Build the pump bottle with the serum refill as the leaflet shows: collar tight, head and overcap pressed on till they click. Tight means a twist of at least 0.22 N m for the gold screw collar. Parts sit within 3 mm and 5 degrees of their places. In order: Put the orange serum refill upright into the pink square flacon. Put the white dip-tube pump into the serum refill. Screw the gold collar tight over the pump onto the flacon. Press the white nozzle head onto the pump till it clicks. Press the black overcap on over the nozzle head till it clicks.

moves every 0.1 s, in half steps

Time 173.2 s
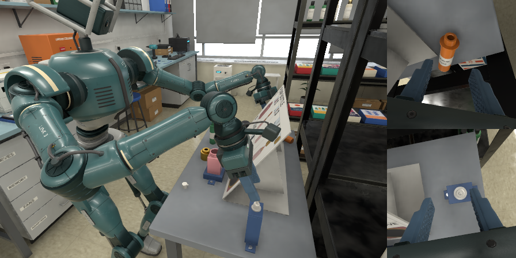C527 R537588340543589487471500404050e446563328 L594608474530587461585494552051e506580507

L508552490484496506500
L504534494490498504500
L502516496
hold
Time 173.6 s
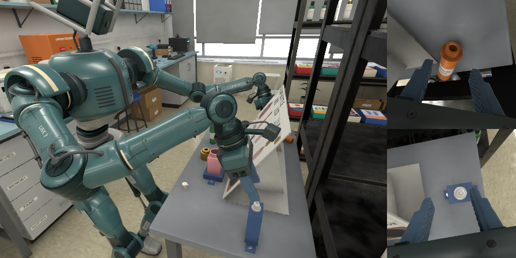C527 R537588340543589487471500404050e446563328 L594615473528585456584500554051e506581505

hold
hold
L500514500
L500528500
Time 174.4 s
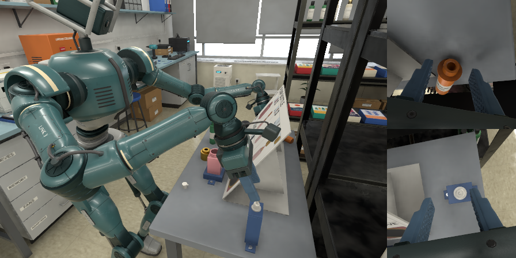C527 R537588340543589487471500404050e446563328 L594624472528585456584500554051e505584504

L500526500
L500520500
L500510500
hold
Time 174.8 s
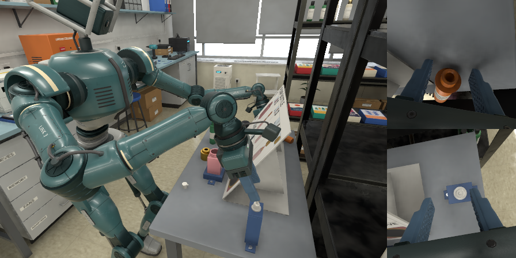C527 R537588340543589487471500404050e446563328 L594627472528585456584500554051e504585504

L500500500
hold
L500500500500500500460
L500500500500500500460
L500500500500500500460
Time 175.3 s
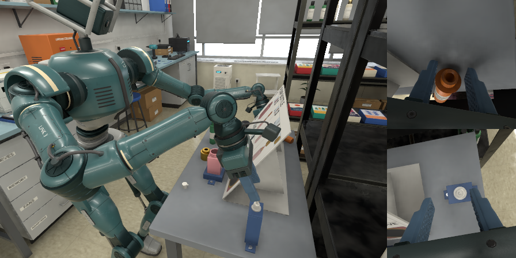C527 R537588340543589487471500404050e446563328 L594627472528585456584500554034e504585504

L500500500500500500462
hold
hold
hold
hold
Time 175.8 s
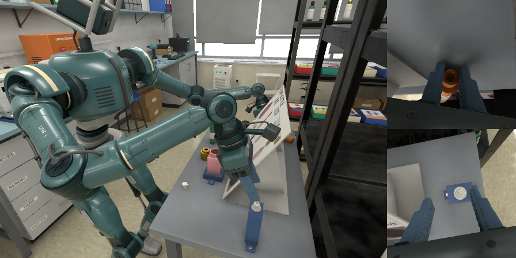C527 R537588340543589487471500404050e446563328 L594627472528585456584500554021e504585504

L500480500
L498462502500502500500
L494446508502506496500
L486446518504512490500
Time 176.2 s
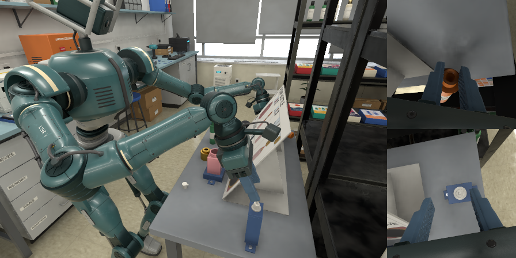C527 R537588340543589487471500404050e446563328 L593619473529585456585498552021e505584506

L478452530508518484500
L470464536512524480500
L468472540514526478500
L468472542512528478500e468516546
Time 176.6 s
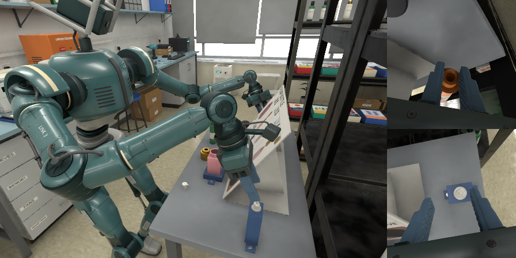C527 R537588340543589487471500404050e446563328 L588611481534584458591480536021e499587515

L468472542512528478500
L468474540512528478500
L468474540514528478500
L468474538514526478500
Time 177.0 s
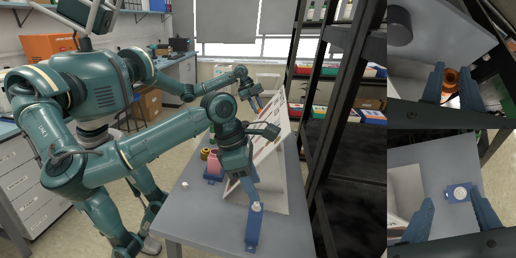C527 R537588340543589487471500404050e446563328 L581606490539582458592463514021e493589526

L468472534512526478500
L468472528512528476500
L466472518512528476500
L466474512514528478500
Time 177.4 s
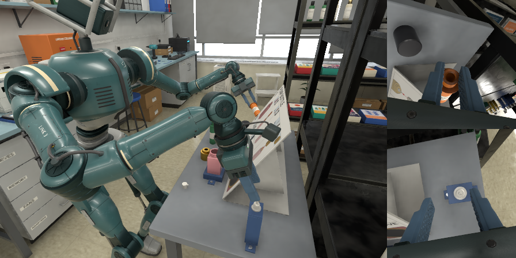C527 R537588340543589487471500404050e446563328 L574599495545578457585447493021e485589535

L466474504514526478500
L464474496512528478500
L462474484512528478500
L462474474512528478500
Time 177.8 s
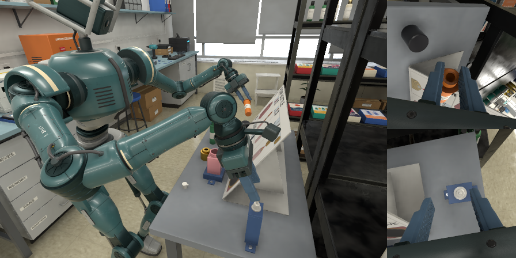C527 R537588340543589487471500404050e446563328 L567594494548575454571436471021e479588540

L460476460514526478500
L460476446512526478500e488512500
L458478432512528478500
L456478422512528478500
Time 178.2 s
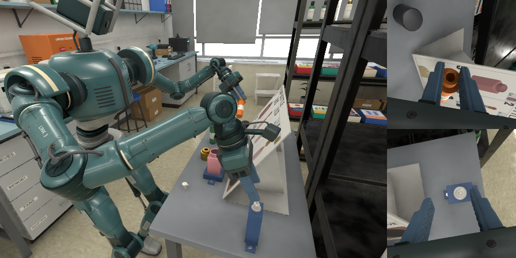C527 R537588340543589487471500404050e446563328 L558589482551571451553429453021e477590541

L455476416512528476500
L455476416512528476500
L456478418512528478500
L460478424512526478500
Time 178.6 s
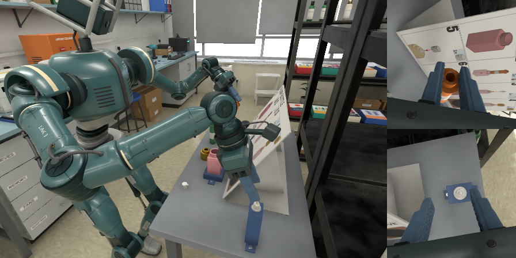C527 R537588340543589487471500404050e446563328 L549583464553567447529427438021e479590539

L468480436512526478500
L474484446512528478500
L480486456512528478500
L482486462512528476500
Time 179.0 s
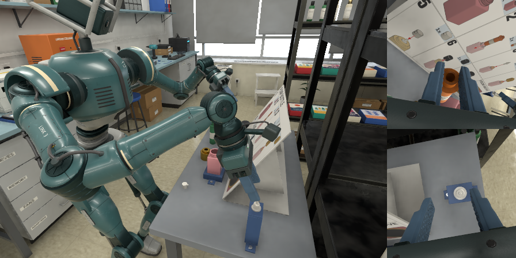C527 R537588340543589487471500404050e446563328 L544580453552563442504431428021e483589537

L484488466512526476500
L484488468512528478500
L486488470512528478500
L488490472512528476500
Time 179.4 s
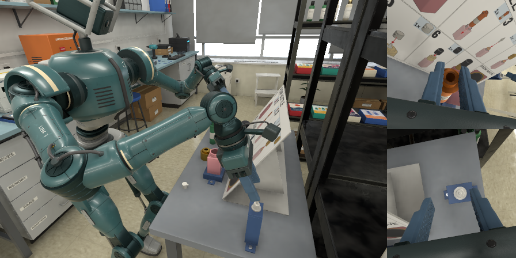C527 R537588340543589487471500404050e446563328 L540577446551559437477439424021e485587536

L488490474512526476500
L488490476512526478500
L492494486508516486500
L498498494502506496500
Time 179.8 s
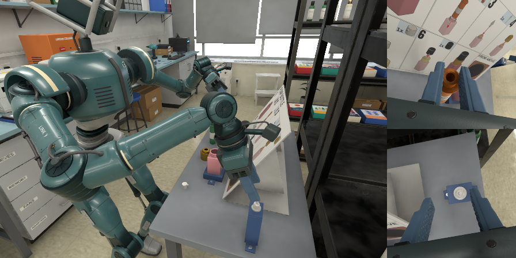C527 R537588340543589487471500404050e446563328 L539576442549557434459448425021e487586535

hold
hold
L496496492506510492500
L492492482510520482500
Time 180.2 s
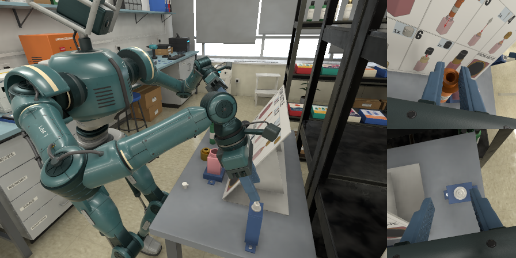C527 R537588340543589487471500404050e446563328 L538575441548557433453452426021e487586535

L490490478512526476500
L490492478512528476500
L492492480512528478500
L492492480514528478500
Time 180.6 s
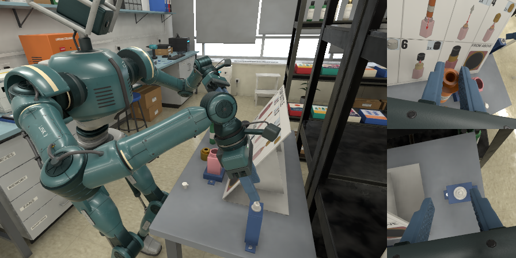C527 R537588340543589487471500404050e446563328 L536573437543555429432468434021e489584534

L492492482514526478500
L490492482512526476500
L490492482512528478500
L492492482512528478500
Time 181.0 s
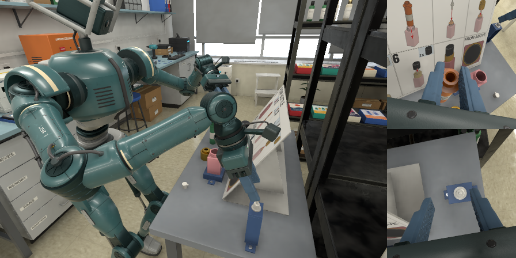C527 R537588340543589487471500404050e446563328 L534572433538555426416486447021e492582533

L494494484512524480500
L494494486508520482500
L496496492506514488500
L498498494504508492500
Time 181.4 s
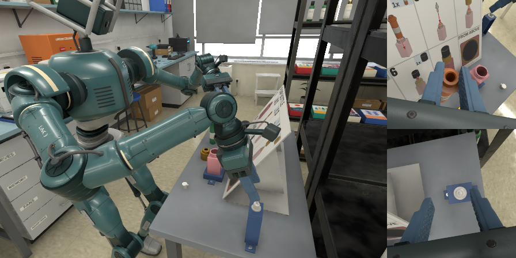C527 R537588340543589487471500404050e446563328 L533571430534556424409499458021e494581531

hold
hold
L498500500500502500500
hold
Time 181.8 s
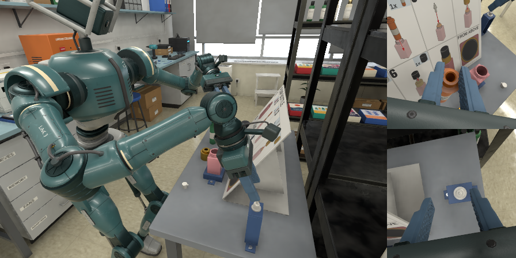C527 R537588340543589487471500404050e446563328 L533571430534556424409500459021e494581531

hold
L496500486
L488500470
L478500450
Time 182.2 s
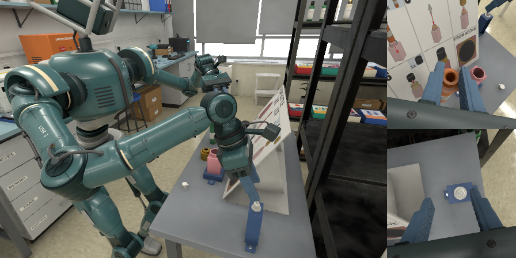C527 R537588340543589487471500404050e446563328 L531571426534556424409500459021e496581528

L474500436
L470500426500498500500
L470502424
L468502426
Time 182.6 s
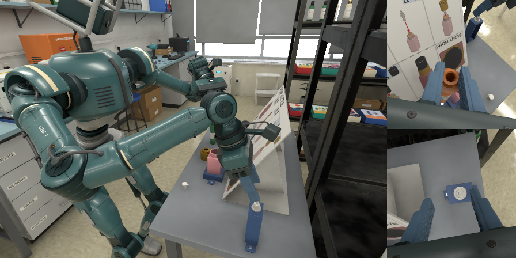C527 R537588340543589487471500404050e446563328 L525571410534556425409500459021e502584514

L470502430
L476502442
L482504458
L488510474
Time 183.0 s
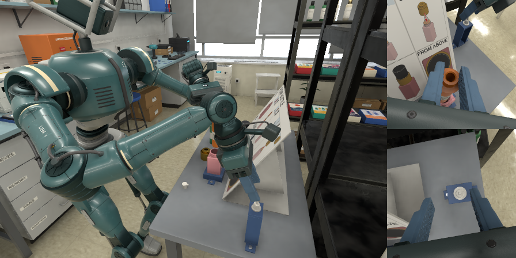C527 R537588340543589487471500404050e446563328 L520572399535556425409500459021e505586501

L496514488
L500512496
hold
hold
hold
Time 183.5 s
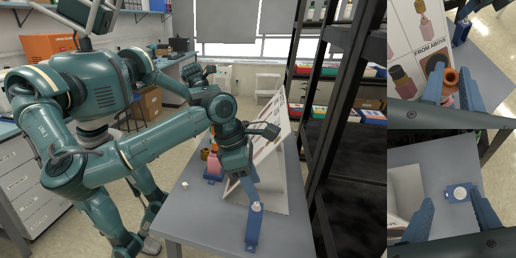C527 R537588340543589487471500404050e446563328 L520574398534556425409500459021e504587500

L500510500
L500518500
L500520500
L500518500
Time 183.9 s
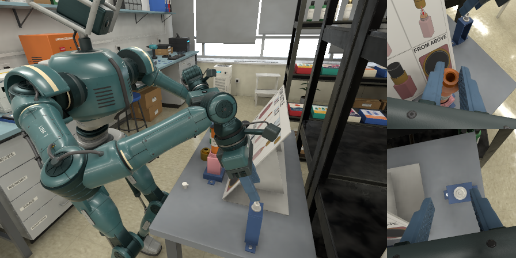C527 R537588340543589487471500404050e446563328 L520577398534556425409500459021e503588501

hold
hold
hold
L500520500
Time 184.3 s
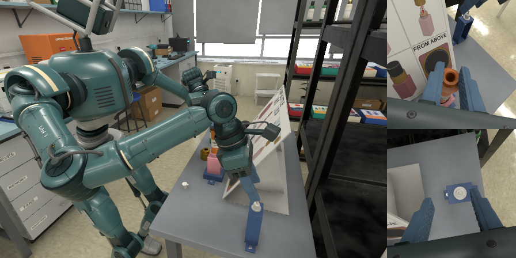C527 R537588340543589487471500404050e446563328 L520578398534556425409500459021e502589502

L500540500
L502558500
L502564500
L502560500
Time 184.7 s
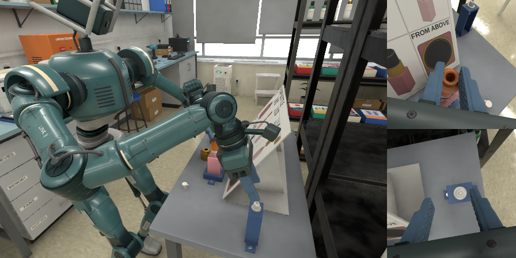C527 R537588340543589487471500404050e446563328 L520590398534556425409500459021e498594505

L500554500
L500540500
L500528500
L500520500
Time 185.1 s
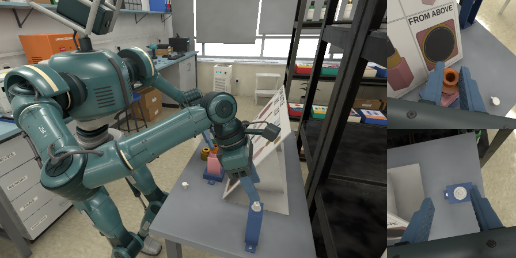C527 R537588340543589487471500404050e446563328 L520598398535556425409500459021e494597508

L500516500
L500510500
hold
L500504500502500502500
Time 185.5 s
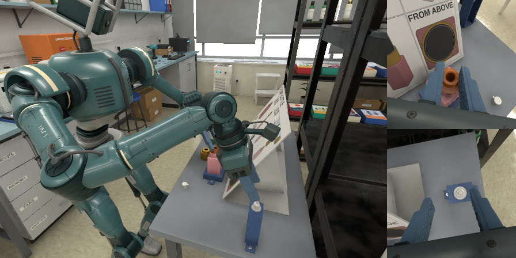C527 R537587340543589487471500404050e446563328 L520599398535556424409500459021e493598508

hold
hold
L500502500
L500500500500500500524
hold
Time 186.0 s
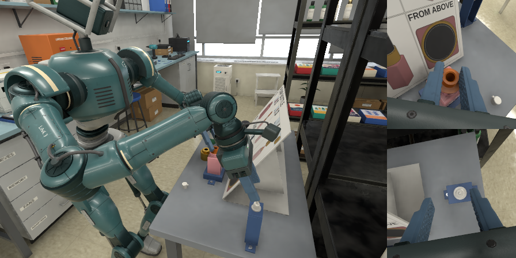C527 R537588340543589487471500404050e446563328 L520599398534556425409500459027e494598508

L500498500
L500498500
hold
hold
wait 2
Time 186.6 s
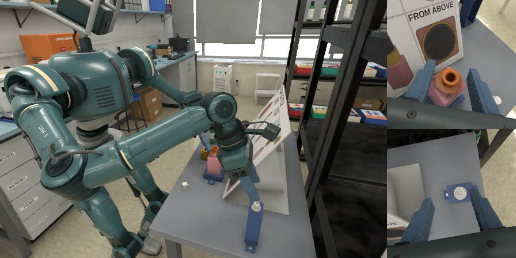C527 R537588340543589487471500404050e446563328 L520599398534556425409500459045e494598508

R506508488 L500482502
R512518478500500500484 L500466506502498502506
R510530480 L500456524506492504500
R504538490 L500458544510484508500
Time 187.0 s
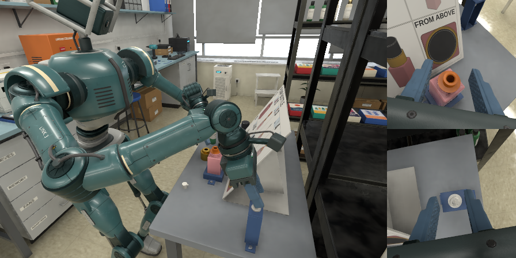C527 R539592337543589487471500404034e446564328 L520592402536559428411499455051e496595507

R500534496 L500464562512476512500
R500524500500500500466 L500472572514472516500
R500514500 L500476580516470516500
L498476580516470516500
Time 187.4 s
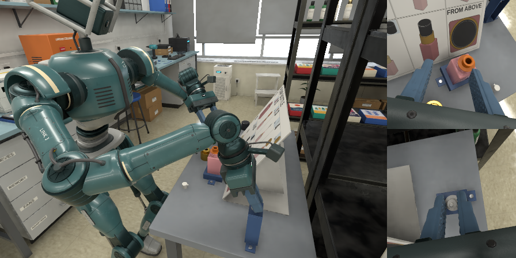C527 R539596337543589487471500404014e445567328 L520586417542570442422496438051e499590510

L498476580516470516500
L498476580516470518500e520456520
L498476580518470518500e524438534
L498476580518470516500e522424542
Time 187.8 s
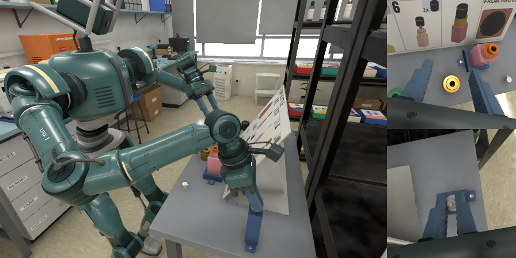C527 R539596337543589487471500404013e445567328 L519580433544581460437495422051e503581515

L498476580518470516500e516422546
L496476578516472516500e508426546
L496478570514474516500e502436544
L496482558512478512500e498448536
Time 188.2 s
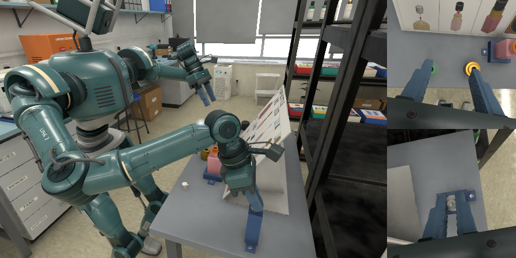C527 R539596337543589487471500404013e445567328 L519576449541588477454498411051e505566525

L498486540508486508500e496462524
L498492526506490506500e498474514
L500496514
hold
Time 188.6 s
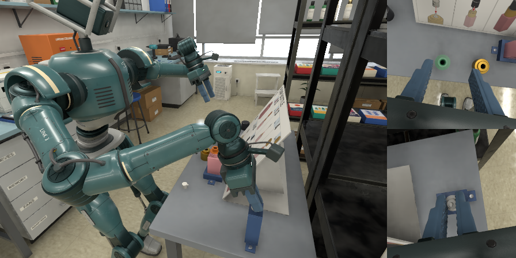C527 R539596337543589487471500404013e445567328 L519574453539590483459500409051e504560528

hold
hold
R500482500
R500460500
R500430500
